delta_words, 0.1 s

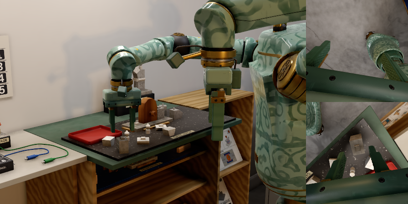R -96 380 1260, 0 100 0, -95 0 -31, 50. L 124 239 808, 0 100 0, 8 0 100, 110. Base. Camera 468, 0 23 97, 100 0 0

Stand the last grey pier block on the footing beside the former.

R down 17 tipaway 0 L right 0 B500500500
